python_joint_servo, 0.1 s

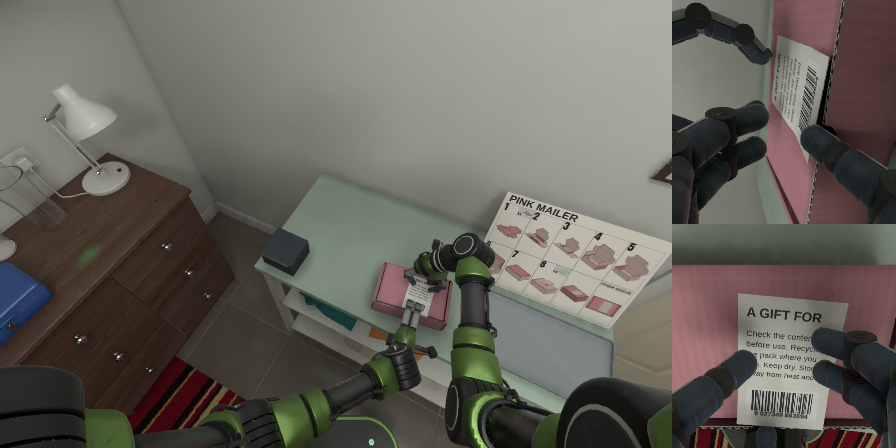R joints 14 7 83 40 -88 88, 527 -263 98, 3 -1 -100, -23 -97 0, 34, tips 0 -26 145, 12 25 146, -12 25 146. L joints -63 8 65 -28 -50 55, 451 -221 91, 89 -35 -30, -28 11 -95, 20, tips 0 19 146, 12 -18 147, -12 -18 147. Torso joints 739. Base. Head 0 54. Camera 120 -16 987, 57 1 -82, 0 -100 -1
right.servo_j([0.238, 0.120, 1.451, 0.695, -1.538, 1.538])
right.gripper.move(0.034)
right.move_thumb(0.000, -0.026, 0.145)
right.move_index(0.012, 0.025, 0.146)
right.move_middle(-0.012, 0.025, 0.146)
left.servo_j([-1.103, 0.141, 1.128, -0.485, -0.876, 0.968])
left.gripper.move(0.020)
left.move_thumb(0.000, 0.019, 0.146)
left.move_index(0.012, -0.018, 0.147)
left.move_middle(-0.012, -0.018, 0.147)
torso.move(0.739)
base.move(0.000, 0.000, 0.000)
head.move(-0.001, 0.949)

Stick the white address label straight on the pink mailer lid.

right.servo_j([0.237, 0.121, 1.452, 0.695, -1.540, 1.540])
right.move_thumb(0.000, -0.026, 0.146)
right.move_middle(-0.012, 0.025, 0.147)
left.servo_j([-1.098, 0.147, 1.124, -0.483, -0.875, 0.962])
